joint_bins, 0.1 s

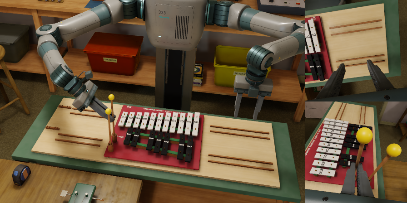R joints 81 48 -80 86 -59 66 120, 669 -177 979, 0 70 -71, 100 0 0, 6. L joints 104 51 -95 94 99 -95 -137, 628 348 1045, 0 0 -100, 0 100 0, 60. Torso joints 686. Base. Camera 1650 160 1909, -76 -13 -64, -18 98 1

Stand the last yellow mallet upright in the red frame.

127 128 128 128 127 127 127 0 128 128 128 128 128 128 128 120 128 128 128 128
